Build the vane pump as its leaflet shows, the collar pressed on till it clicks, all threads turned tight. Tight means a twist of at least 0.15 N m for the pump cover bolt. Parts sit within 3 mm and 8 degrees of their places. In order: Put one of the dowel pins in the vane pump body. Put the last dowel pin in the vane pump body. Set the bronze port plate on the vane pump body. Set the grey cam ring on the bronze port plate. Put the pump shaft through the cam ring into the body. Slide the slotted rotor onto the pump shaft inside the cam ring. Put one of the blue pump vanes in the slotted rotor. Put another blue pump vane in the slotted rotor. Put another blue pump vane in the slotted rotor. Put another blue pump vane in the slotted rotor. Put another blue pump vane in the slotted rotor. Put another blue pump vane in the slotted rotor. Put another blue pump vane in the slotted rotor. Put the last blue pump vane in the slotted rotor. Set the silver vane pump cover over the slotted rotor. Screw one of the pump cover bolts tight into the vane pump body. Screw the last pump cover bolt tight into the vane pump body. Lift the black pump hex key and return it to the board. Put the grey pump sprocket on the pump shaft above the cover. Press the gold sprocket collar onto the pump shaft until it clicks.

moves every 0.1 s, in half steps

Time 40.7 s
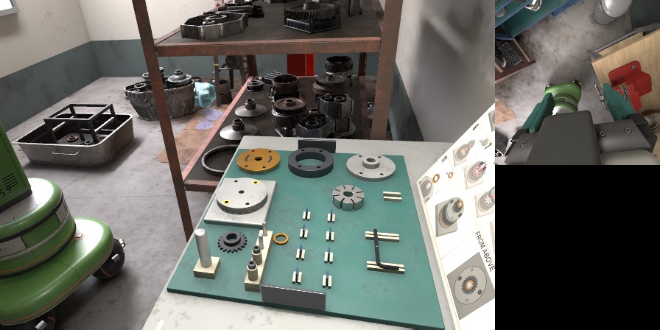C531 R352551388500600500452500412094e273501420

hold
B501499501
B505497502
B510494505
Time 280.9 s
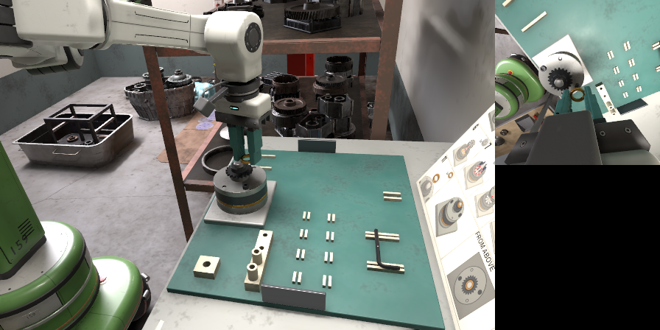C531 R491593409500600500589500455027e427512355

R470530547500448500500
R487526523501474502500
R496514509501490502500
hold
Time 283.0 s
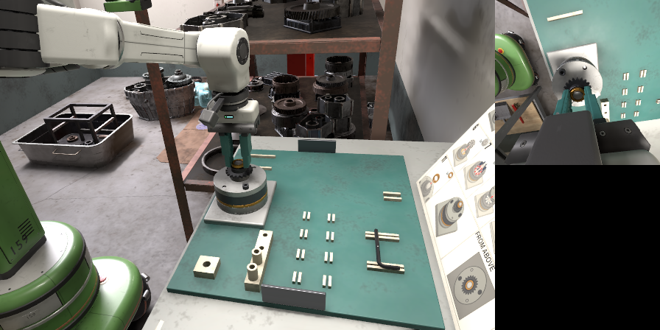C531 R487601415500600500598500478027e430517355

R498516501
R500516500
hold
hold
R500510500
R500504500
R500500500
R500496500
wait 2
R500496500502500499510
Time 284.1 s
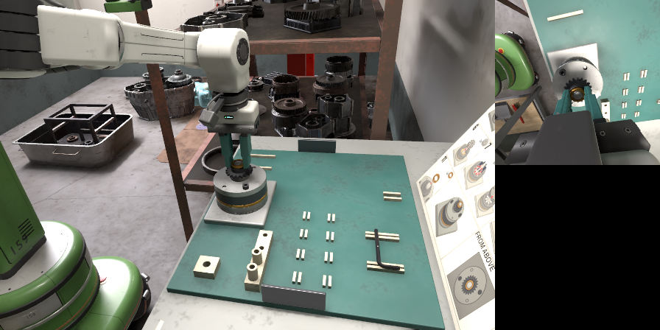C531 R487601415500600500598500478027e430517355

R500496500502500499509
hold
hold
R500498500
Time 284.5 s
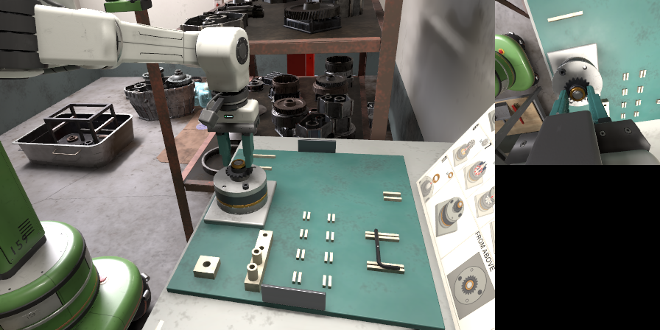C531 R487600415501600500598499478037e430517355

R498490501
R497478499e496478505
R494460489
R490446480
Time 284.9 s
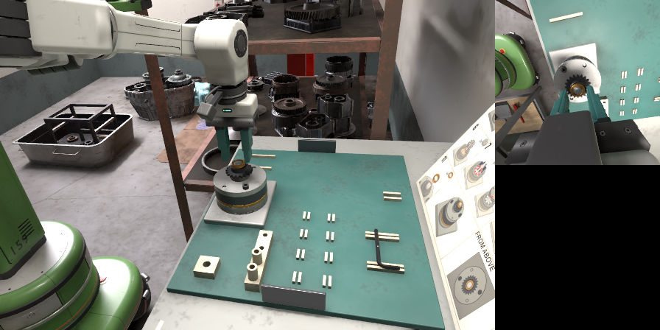C531 R487596414501600500598499478036e428513355

R484430470
R480420465e443482489
R482420469499500503500e452490491
R486432478e464484496
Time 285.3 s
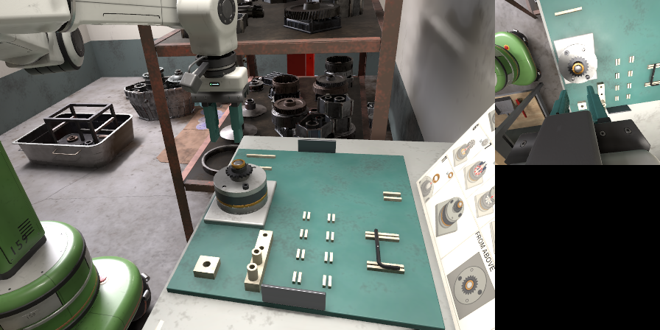C531 R483580408501600500598500478036e417508353

R494448488e479476504
R496466493
R500484500500500500500
R500494500
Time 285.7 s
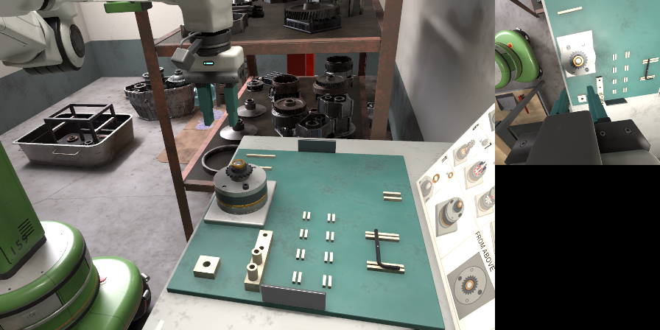C531 R482572406500600500598500478036e414505354

hold
hold
hold
hold
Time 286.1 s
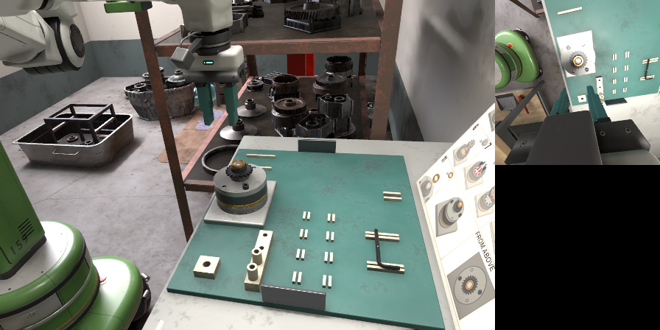C531 R482572406500600500598500478036e414505354

hold
hold
hold
hold
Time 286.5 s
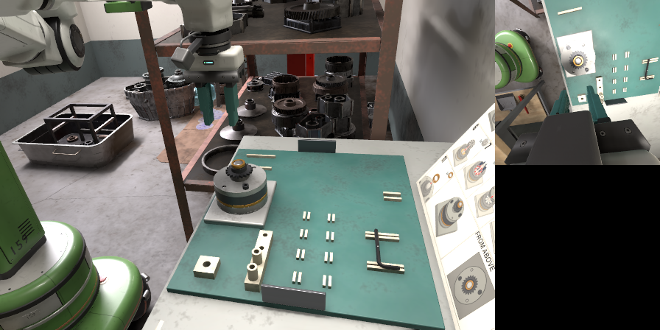C531 R482572406500600500598500478036e414505354

done
